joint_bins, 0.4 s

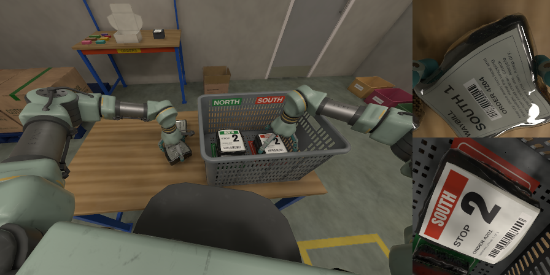R joints 87 41 -97 91 -122 96 9, 539 -247 800, 0 0 -100, -98 -21 0, 142, tips 0 -91 141, 79 45 141, -79 45 142. L joints 88 42 -110 104 -121 81 -98, 476 217 742, 0 -1 -100, -76 -65 0, 112, tips 0 69 147, 53 -31 146, -53 -31 147. Torso joints 282. Base. Camera 104 11 1312, 63 9 -77, 14 -99 0

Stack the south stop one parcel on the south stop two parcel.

164 128 134 129 137 167 153 255 128 124 125 131 130 124 125 130 125 142 161 158 134 181 124 84 169 128 128 128 127 129 129 128 129 128 128 128 128 128
